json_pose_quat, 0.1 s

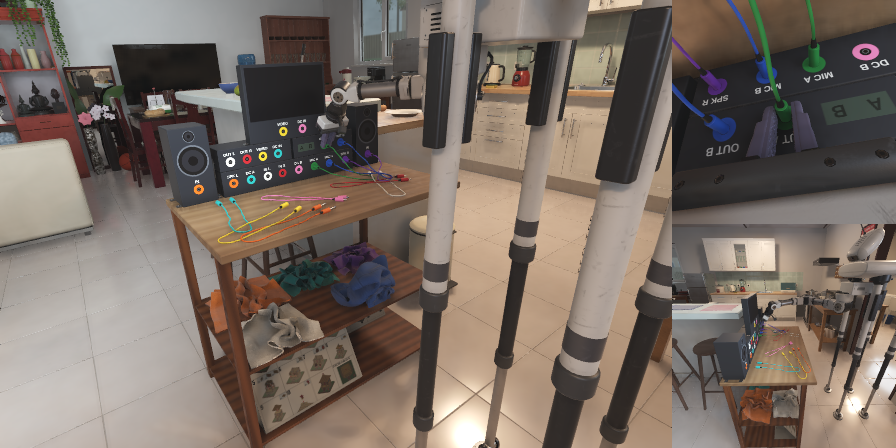R 919 -121 928, 53 -1 -85, 0 100 -1, 18. Base. Camera -313 671 1209, 77 -51 -39, -57 -82 -5
{"arm": {"position": [0.919, -0.121, 0.928], "rotation": [0.276, -0.003, 0.961, -0.004], "gripper": 0.018}, "base": [0.000, 0.000, 0.000]}

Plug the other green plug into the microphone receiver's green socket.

{"arm": {"position": [0.918, -0.121, 0.928], "rotation": [0.277, -0.003, 0.961, -0.004], "gripper": 0.025}}
